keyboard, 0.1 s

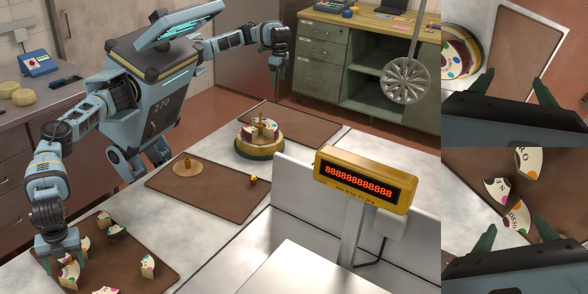R -448 935 832, 1 100 0, 96 -1 29, 78. L 250 789 1784, 0 100 0, 54 0 84, 81. Base. Camera 1003, 0 54 84, 100 1 0

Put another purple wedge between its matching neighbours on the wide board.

B 0 1 0.1
